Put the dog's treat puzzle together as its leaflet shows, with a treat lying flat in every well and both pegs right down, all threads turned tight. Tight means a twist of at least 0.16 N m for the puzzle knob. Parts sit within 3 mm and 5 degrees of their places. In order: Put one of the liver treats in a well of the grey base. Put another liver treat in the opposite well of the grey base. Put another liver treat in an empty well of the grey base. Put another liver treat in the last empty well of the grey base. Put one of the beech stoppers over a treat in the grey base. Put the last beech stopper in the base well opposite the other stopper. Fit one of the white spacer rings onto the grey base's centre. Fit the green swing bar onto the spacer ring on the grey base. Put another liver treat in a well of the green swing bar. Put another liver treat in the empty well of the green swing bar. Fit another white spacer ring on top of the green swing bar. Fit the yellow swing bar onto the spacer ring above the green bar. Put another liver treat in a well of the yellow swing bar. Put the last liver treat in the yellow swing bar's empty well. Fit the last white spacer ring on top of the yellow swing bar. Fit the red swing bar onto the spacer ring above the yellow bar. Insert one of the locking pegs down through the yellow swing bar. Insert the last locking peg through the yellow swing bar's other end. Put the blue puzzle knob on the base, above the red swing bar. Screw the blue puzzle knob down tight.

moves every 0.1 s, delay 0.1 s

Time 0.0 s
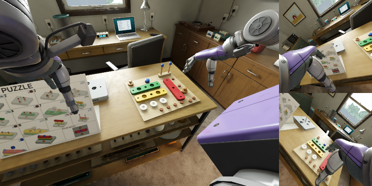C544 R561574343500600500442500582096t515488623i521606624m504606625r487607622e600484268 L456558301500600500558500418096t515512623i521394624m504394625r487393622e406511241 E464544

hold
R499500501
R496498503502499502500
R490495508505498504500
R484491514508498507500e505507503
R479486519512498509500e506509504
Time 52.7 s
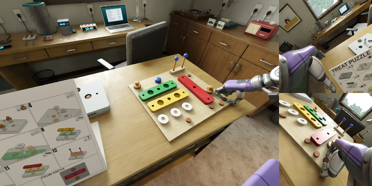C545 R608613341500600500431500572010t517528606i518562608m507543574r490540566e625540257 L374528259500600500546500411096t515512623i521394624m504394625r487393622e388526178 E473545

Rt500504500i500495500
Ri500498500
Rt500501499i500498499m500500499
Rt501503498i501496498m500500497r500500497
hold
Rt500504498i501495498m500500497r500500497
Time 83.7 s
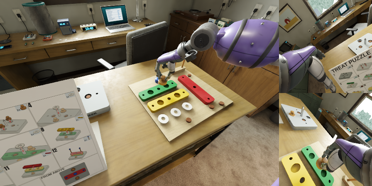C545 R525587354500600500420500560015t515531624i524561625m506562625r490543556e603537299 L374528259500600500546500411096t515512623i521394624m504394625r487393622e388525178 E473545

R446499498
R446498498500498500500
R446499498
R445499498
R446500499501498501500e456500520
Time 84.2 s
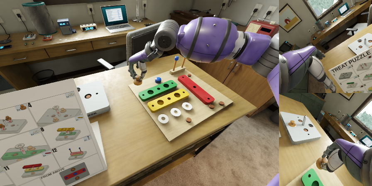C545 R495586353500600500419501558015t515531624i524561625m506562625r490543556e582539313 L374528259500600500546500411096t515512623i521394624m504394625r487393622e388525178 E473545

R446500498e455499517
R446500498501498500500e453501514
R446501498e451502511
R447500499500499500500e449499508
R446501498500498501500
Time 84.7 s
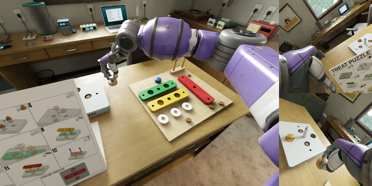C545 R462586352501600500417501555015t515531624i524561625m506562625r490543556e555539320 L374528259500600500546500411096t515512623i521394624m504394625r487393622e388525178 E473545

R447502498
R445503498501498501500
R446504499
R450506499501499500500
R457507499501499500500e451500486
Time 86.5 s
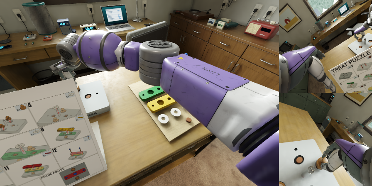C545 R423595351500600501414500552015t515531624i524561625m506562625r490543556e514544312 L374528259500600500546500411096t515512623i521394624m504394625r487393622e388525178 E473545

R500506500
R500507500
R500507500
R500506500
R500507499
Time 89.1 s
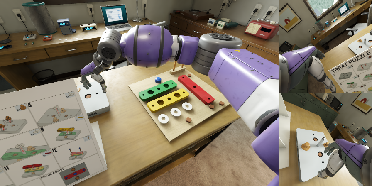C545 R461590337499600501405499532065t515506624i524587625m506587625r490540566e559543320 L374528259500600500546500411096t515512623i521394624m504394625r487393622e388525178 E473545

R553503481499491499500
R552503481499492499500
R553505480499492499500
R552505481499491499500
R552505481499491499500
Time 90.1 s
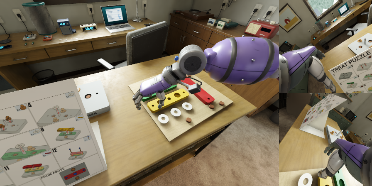C545 R517596316500600501400500501065t515506624i524587625m506587625r490540566e610538291 L374528259500600500546500411096t515512623i521394624m504394625r487393622e388525178 E473545

R533515488499494499500
R522516493499496500500
R511516497
R504514499500499499500
R501508500
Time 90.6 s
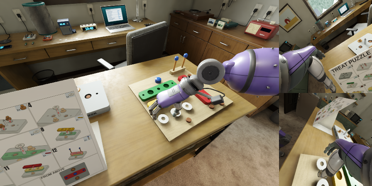C545 R528604312500600500400500493065t515506624i524587625m506587625r490540566e615536284 L374528259500600500546500411096t515512623i521394624m504394625r487393622e388525178 E473545

hold
hold
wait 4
R499503501t500506500i500495500m500495500
R499507502
R499510502t500506500i500495500m500495500
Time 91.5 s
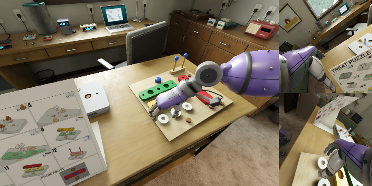C545 R528606313501600500400501494058t515510624i524583625m506583626r490540566e614537285 L374528259500600500546500411096t515512623i521394624m504394625r487393622e388525178 E473545

R499510501500500501500t500505500i500495500m500495500
R500508501t500504500i500495500m500495500
R501506500t500504500i500495500m500495500
R500503500t500504500i500495500m500495500
Rt500504500i500495500m500495500
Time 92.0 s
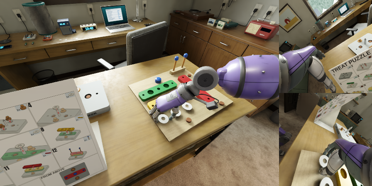C545 R528609313500600500400500494046t515516624i524576625m506577626r490540566e614538286 L374528259500600500546500411096t515512623i521394624m504394625r487393622e388525178 E473545

Rt500504500i500495500m500494500
Rt500504500i500495500m500494500
Rt500505500i500498500m500494500
Rt500500499i499500500m500494500
Rm500497500
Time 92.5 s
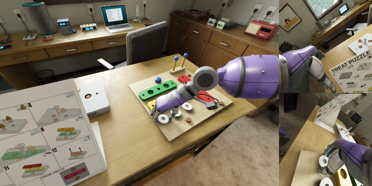C545 R527609313499600500400499494039t515518625i524572626m506572626r490540566e614538286 L374528259500600500546500411096t515512623i521394624m504394625r487393622e388525178 E473545

Rt500505499i499496499m500497498
Rt501511499i500494499m500496498r500500498
Rt501514499i500493499m500494498r500500497
hold
R500498500r500500497
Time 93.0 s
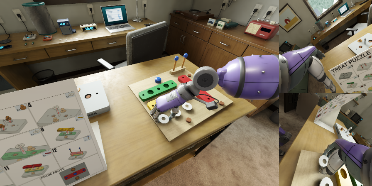C545 R528609313500600500400500494037t515519624i524571626m506571625r490540563e614538286 L374528259500600500546500411096t515512623i521394624m504394625r487393622e388525178 E473545

R500496500r500500497
R499491501t501510499i499494499m500495499
R497488501t500509499i499495499m500496499r500500497
R488484503500501500500
R477481505500502500500r500501497
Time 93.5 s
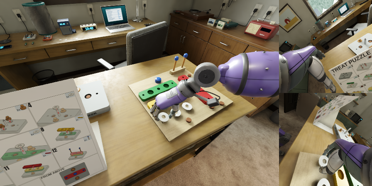C545 R524603314500600500400500495037t515518625i524571626m507571626r490540559e613537286 L374528259500600500546500411096t515512623i521394624m504394625r487393622e388525178 E473545

R465480508500503500500t501509498
R456480510500504500500e472504533
R451480512500504500500r500501499
R451482512500504500500
R449484511500504500500
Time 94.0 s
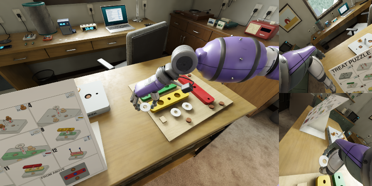C545 R503594319500600500400500501037t515518624i524571626m507571626r490542556e598540303 L374528259500600500546500411096t515512623i521394624m504394625r487393622e388525178 E473545

R448485512500504500500
R448486512500504500500t501511499i499494499r499501500
R448485512501504501500t501512498m500495498
R449486512501504501500t501513498r500501499e451495519
R449487512501503501500i499493498e452494515
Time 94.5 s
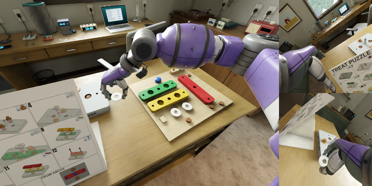C545 R475586326500600499400500508037t515519624i524571626m507571625r489543556e572540317 L374528259500600500546500411096t515512623i521394624m504394625r487393622e388525178 E473545

R448488512501503501500e449494512
R448489512500504500500e449494508
R449490512500504500500e449494504
R448491512501504501500
R451494512501504501500
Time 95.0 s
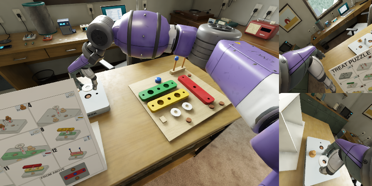C545 R446580332501600499401501515037t515519624i524571625m507571625r490543555e543537321 L374528259500600500546500411096t515512623i521394624m504394625r487393622e388525178 E473545

R456497511501503501500
R465503509501502501500
R476508506501502501500
R488512504
R496511502t501511498i499494499m500496499
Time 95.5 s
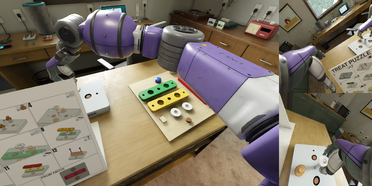C545 R430583336500600500402500519037t515519624i524571625m507571625r490543555e526538318 L374528259500600500546500411096t515512623i521394624m504394625r487393622e388525178 E473545

R500507501t501509499i500495500m500497500
Rr500500501
hold
Ri499494499
hold
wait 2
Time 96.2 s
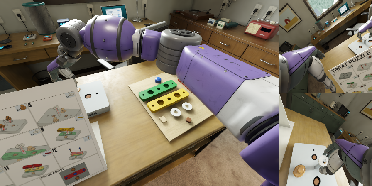C545 R430584337500600500402500519037t515519624i524571626m507571626r490543556e526539318 L374528259500600500546500411096t515512623i521394624m504394625r487393622e388525178 E473545

R500502500
R501504500
R501505501
R501505501
R500505500
R500504500
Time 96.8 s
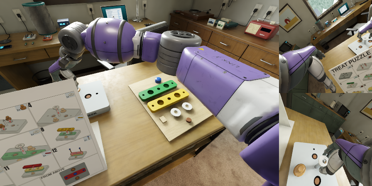C545 R430586337500600500402500519037t515519624i524571626m507571626r490543556e527540318 L374528259500600500546500411096t515512623i521394624m504394625r487393622e388525178 E473545

R500503500
R500503500
R500503500
R500502500
R500502500
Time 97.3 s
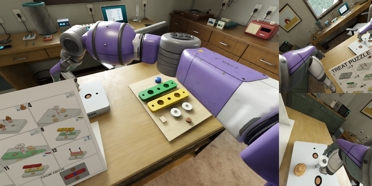C545 R430588337500600500402500519037t515519624i524571626m507571626r490543556e527541317 L374528259500600500546500411096t515512623i521394624m504394625r487393622e388525178 E473545

R500502500
R500502500
R500502500
hold
R500500500
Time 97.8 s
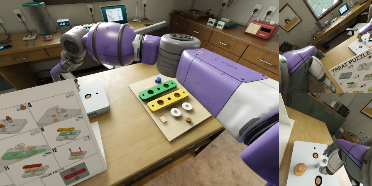C545 R430588337499600500402499519037t515519624i524571626m507571626r490543556e527541317 L374528259500600500546500411096t515512623i521394624m504394625r487393622e388525178 E473545

hold
hold
hold
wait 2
R500496500500501499500
R500493500
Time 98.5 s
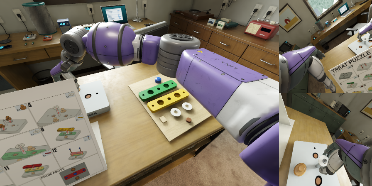C545 R430588337500600500402500519037t515519624i524571626m507571626r490543556e526541317 L374528259500600500546500411096t515512623i521394624m504394625r487393622e388525178 E473545

hold
R500498500
hold
hold
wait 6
R500501500t502509499i499494498r500500499
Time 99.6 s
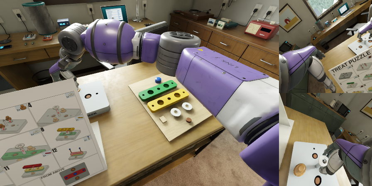C545 R430586337500600500402500520037t515519624i524571626m507571626r490543556e526540317 L374528259500600500546500411096t515512623i521394624m504394625r487393622e388525178 E473545

R500502500
R500503500
R500503500
R500503500
hold
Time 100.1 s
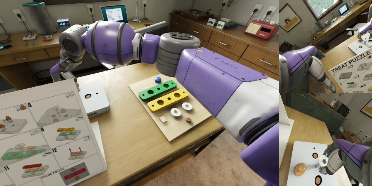C545 R430588337500600500402500520037t516518625i524571625m507571626r490543555e526541317 L374528259500600500546500411096t515512623i521394624m504394625r487393622e388525178 E473545

R500502499
R500502499
hold
hold
R500500500
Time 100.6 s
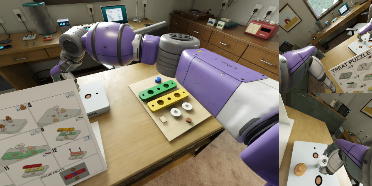C545 R430588337500600500402500520037t516518625i524571625m507571626r490543555e526541317 L374528259500600500546500411096t515512623i521394624m504394625r487393622e388525178 E473545

hold
Rt500510499
hold
hold
hold
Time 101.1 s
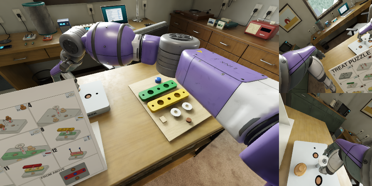C545 R430588337500600500402500520037t516518625i524571625m507571626r490543555e526541317 L374528259500600500546500411096t515512623i521394624m504394625r487393622e388525178 E473545

R500504500
R500509500
R500517500
R500521500t500506499i500496500m500495499
R500522500t499505499
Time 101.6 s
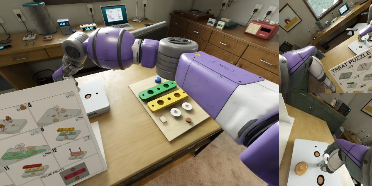C545 R430596337500600500402500520020t516529623i523564624m507565625r490543555e526545317 L374528259500600500546500411096t515512623i521394624m504394625r487393622e388525178 E473545

R500521500t499500501i501500501m500496500r500497511
R500516501t499500501i501499501m500497501
R500508501t499501501i500498501m500497501
R500502500t500504500i500496500m500495500
Rt500504500i500495500m500495500
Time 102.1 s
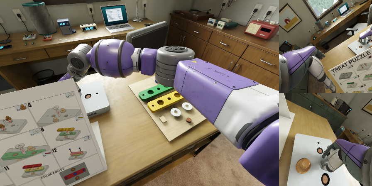C545 R430601337500600500402500520015t515531624i524562625m507560625r490540566e526548316 L374528259500600500546500411096t515512623i521394624m504394625r487393622e388525178 E473545

R500500500t500504500i500495500m500495500
Rt500494500i500507500m500509500
Rt500486500i500514500m499514499
Rt500478499i499517500m499521499
Ri500518500m500519500
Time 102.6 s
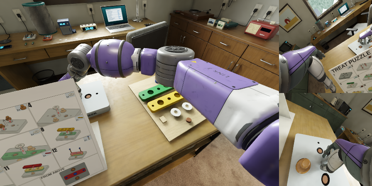C545 R430601337500600500402500520037t515520625i524572626m506572625r490540566e526548316 L374528259500600500546500411096t515512623i521394624m504394625r487393622e388525178 E473545

Rt500491500m500512500
Ri500506500
Rm500501500
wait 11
R500498500r500500499
R500496500
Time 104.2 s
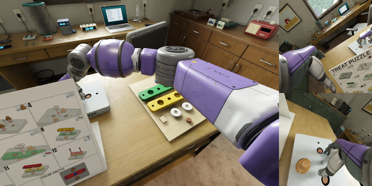C545 R430601337500600500402500520058t515510625i523583626m506584625r490540566e526548316 L374528259500600500546500411096t515512623i521394624m504394625r487393622e388525178 E473545

R500493500
R500492500r500500501
R500491500r500500501
R501489500
R501487500
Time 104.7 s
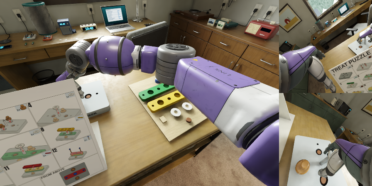C545 R430597337500600500402500520058t515510625i523583626m506584625r490540566e526546317 L374528259500600500546500411096t515512623i521394624m504394625r487393622e388525178 E473545

R501486499
R500485499
R500485499
R500488499
R500490500
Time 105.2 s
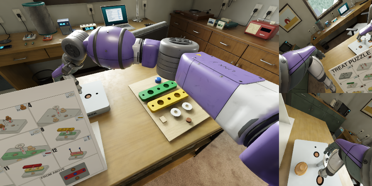C545 R430589336500600500402500520058t515510625i523583626m506584625r490540566e527543317 L374528259500600500546500411096t515512623i521394624m504394625r487393622e388525178 E473545

R500494500
hold
hold
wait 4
R500500502494499501500t500501500
R500501503488498502500t500506500i500498500m500497500r500500499
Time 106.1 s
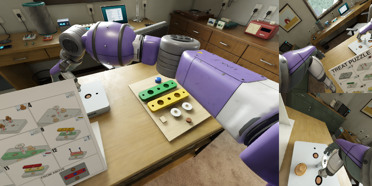C545 R430587336500600499402500520058t515511625i523583626m506584625r490540566e526543317 L374528259500600500546500411096t515512623i521394624m504394625r487393622e388525178 E473545

R501502503487498502500t500502500m500498500r500500499
R501502503486498502500t500502500
R501501502486498503500t500506499i500496499m500496499r500500499
R500502502487498503500t500499500i500499500m500499500r500500501
R500502504487498502500t500498500r500500501
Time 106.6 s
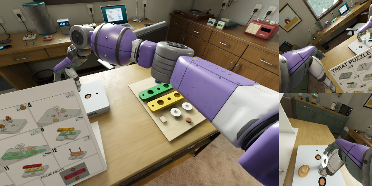C545 R431588337496596473401500516048t515516624i523579625m506580625r490540565e522547315 L374528259500600500546500411096t515512623i521394624m504394625r487393622e388525178 E473545

R500502503486498502500
R500503503486498502500t500499500
R501502503488498502500
R500501501493499501500
hold
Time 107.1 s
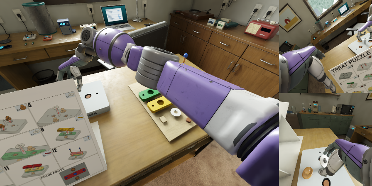C545 R431589337494587451401500512052t515513624i523580626m506580625r490540566e511546310 L374528259500600500546500411096t515512623i521394624m504394625r487393622e388525178 E473545

hold
hold
Rt500503500i500497500m500498500
Rt500505500i500495500m500495500
Rt500505500i500495500
Rt500504500i500495500m500495500
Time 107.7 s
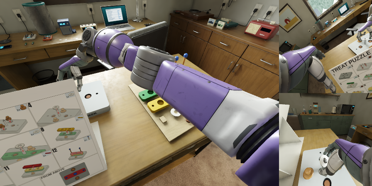C545 R431589337494587451401500512045t515517624i523577626m506577625r490540566e511546310 L374528259500600500546500411096t515512623i521394624m504394625r487393622e388525178 E473545

Rt500504500i500494500m500495500
Rt500504500i500499500m501500500
Rt500504500m500501500
R501500500t500503499i500497499m500498499
Rt501507499i500493499m500494499r500500497
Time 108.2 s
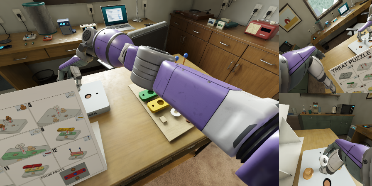C545 R431589337494587451401500512040t515520625i524575626m506576625r490540566e511546310 L374528259500600500546500411096t515512623i521394624m504394625r487393622e388525178 E473545

Rm500494499
Rr500500497
Rt500508499i499494499m500495499r500500497
Rt500509498i499493499m500494499
Rt501510498r500500497
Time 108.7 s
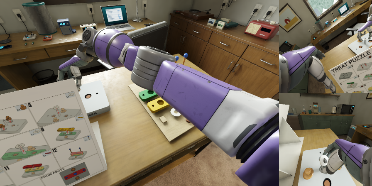C545 R431589337494587451401500512037t515521624i524573626m506574625r490540561e511546310 L374528259500600500546500411096t515512623i521394624m504394625r487393622e388525178 E473545

Rr500501497
hold
Rr500501497
hold
R500499500503500500500
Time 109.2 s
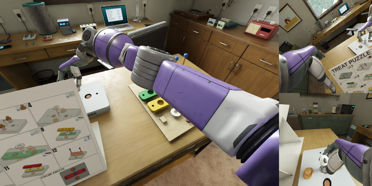C545 R431589337494587451401500512037t515522624i524573626m507574625r490542557e511546310 L374528259500600500546500411096t515512623i521394624m504394625r487393622e388525178 E473545

R500498499506500499500r500501499
R500497498511500498500t500508499i499494499
R500497497516500498500t500506499i499495499m500496499r500501499e525497512
R500497496518500499500r500501500
R500497496517500499500
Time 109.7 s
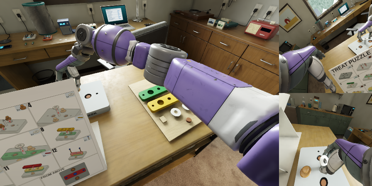C545 R431587337497596472401500512037t515520624i524572626m507574625r490543556e521546315 L374528258500600500546500411096t515512623i521394624m504394625r487393622e388525178 E473545

R500497496518500498500t501509499m500496499
R499498496518500498500t501510498i499495499m500495498
R499498496518500498500t502511498i499494499
R499499496517500498500
R500499497514500498500t501511498
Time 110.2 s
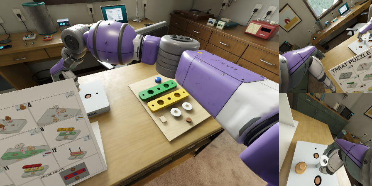C545 R430587336501600508401500512037t516520624i524572625m507573625r490543556e527541318 L374528258500600500546500411096t515512623i521394624m504394625r487393622e388525178 E473545

R500500498509500499500
R500500500505500500500t500509498i500495499m499496499
Rt500508499i500496500m500497500
R500500500
Ri499496499
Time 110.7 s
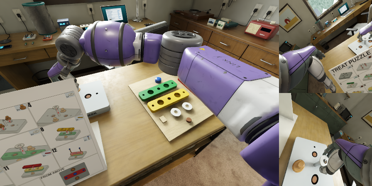C545 R430587336501599515401499512037t515520624i524572626m506574625r490543556e528540318 L374528258500600500546500411096t515512623i521394624m504394625r487393622e388525178 E473545

hold
hold
hold
R499500500500500499500
R498501500500500498500
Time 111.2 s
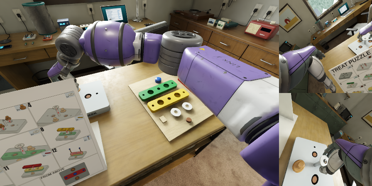C545 R430587336502599514401500512037t515520625i524572625m507573625r490543556e527540318 L374528258500600500546500411096t515512623i521394624m504394625r487393622e388525178 E473545

R498501499500500498500
R499502499
R500502500
R501502501
R500502501
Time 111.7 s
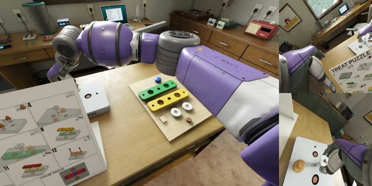C545 R430588336504599514401502512037t515520625i524572625m507573625r490543556e526540317 L374528258500600500546500411096t515512623i521394624m504394625r487393622e388525178 E473545

R500503500
hold
R500502500
R500502500
R500503500
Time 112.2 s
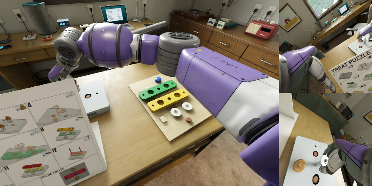C545 R430589336503599514401502512036t516521625i523571625m507574625r490543556e526541317 L374528258500600500546500411096t515512623i521394624m504394625r487393622e388525178 E473545

R500503500
R500500500i500499500m499496499
hold
hold
hold
hold
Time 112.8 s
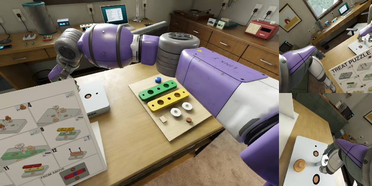C545 R430589336503599514401502512037t516520624i524570625m506574625r490543556e526541317 L374528258500600500546500411096t515512623i521394624m504394625r487393622e388525178 E473545

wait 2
Rt500503499m500498499
Rt500499500i500501500m500501500
Rt500499500
Rt500498500i500502500m500502500
Rt500498500i500503500m500502500
Rt500496500i500504500m500504500
Rt500495500i500507500m500505500r500498504
Ri500506500r500499505
